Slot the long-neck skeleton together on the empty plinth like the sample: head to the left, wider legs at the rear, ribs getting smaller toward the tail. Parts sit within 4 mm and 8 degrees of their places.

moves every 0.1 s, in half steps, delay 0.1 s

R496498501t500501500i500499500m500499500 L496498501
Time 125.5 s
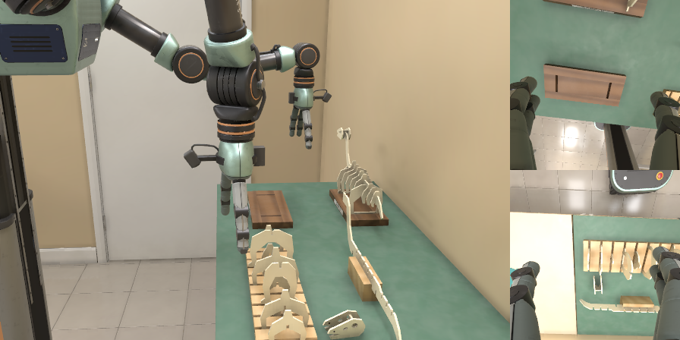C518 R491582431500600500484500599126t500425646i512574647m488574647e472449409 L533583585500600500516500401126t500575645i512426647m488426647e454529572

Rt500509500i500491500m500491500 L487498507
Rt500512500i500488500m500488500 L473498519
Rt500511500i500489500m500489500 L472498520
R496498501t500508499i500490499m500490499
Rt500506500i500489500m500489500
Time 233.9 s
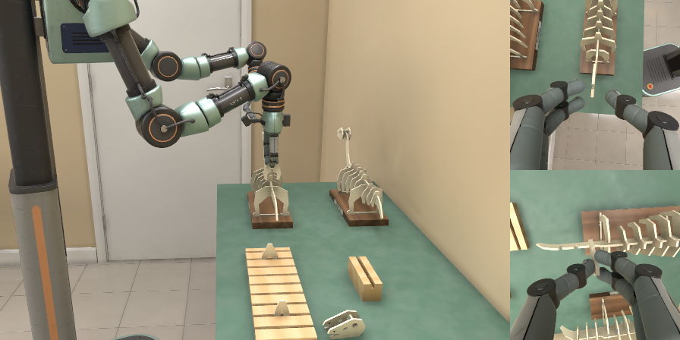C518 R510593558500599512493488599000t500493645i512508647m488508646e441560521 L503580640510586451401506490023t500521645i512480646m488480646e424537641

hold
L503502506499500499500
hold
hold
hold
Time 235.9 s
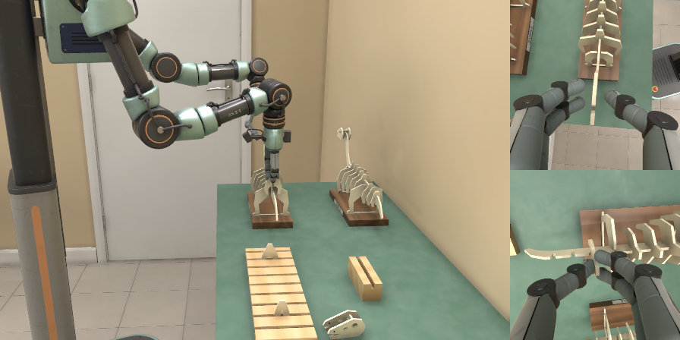C518 R511604560500599512493488599000t500493645i512507646m488508646e439560520 L506593634510587451401506490020t500519645i512482646m488482646e425538637

R499500499 Lt500496500i500505500m500505500
R499506499506502500500 Li500504500m500504500
R497510497511504500500 Lt500496500i500505500m500505500
R496516496 Lt500496500i500505500m500505500
R497520497 Lt500496500i500505500m500505500
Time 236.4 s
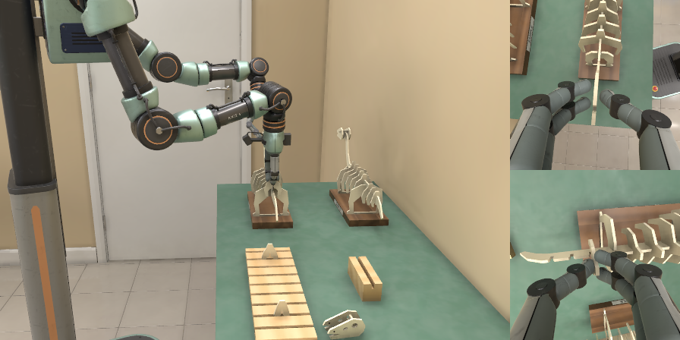C518 R511606559501599516494484598000t500493645i512507646m488508646e439561518 L506593634510587451401506490008t500513645i512489646m488489646e425537637

R497522500 Lt500496500i500505500m500505500
R499516501 Lt500496500i500505500m500505500
R497510500 Lt500497499i500503499m500503499
Lt500489495i500508496m500508496
Lt500482490i500514492m500513492
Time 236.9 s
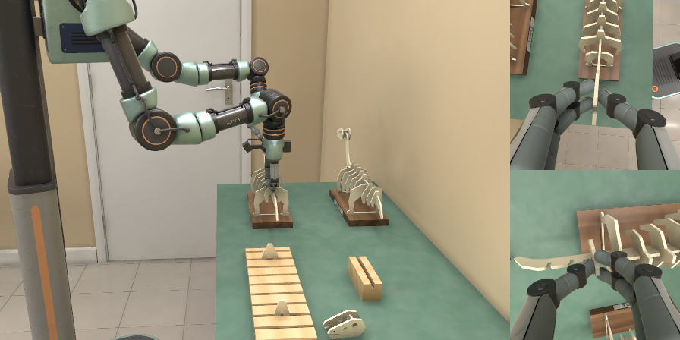C518 R511610559501599517495483598000t500493645i512507646m488508646e438561517 L506593634510587451401506490001t500510646i512493647m488493647e425537637

Lt500481489i500515492m500514492
Rt500515493i500487494m500488495 Lt500480490i500515493m500515493
Rt500505498i500496498m500496498 Lt500481490i500515493
R499496499t500499500i500501500m500501500
Rt500498500i500502500m500502500
R499492501t500497500i500503500m500503500
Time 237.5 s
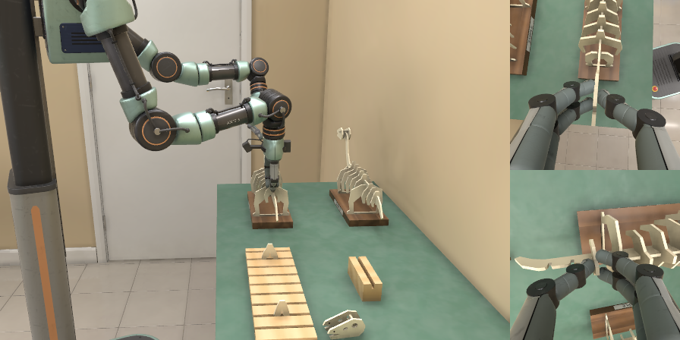C518 R511610559500599517495483598001t500491646i512509647m488510646e438561517 L506593634510587451401506490000t500509644i512493646m488493646e425537636

R499484501t500496500i500503500m500504500
R499476501501506501500t500493500i500505500m500505500
R500472500499536504500
R501472501494570506500m500502500
R509478503492594509500
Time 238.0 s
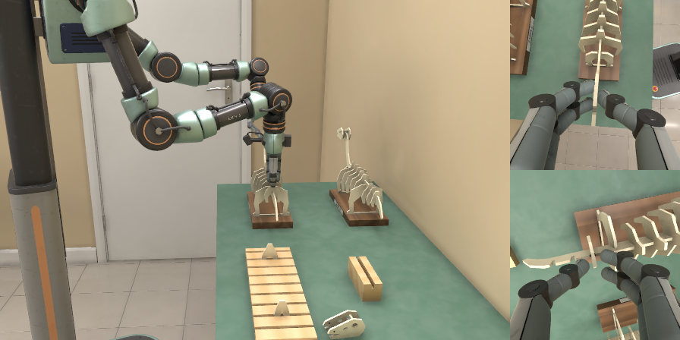C518 R512605559501599516513484598014t500484646i512514647m488515646e439561517 L506593634510587451401506490000t500509644i512493646m488493646e425537636

R516486504490606510500
R518494504490612510500
R516498504490616510500
R510498501490610510500
R504498501492600509500
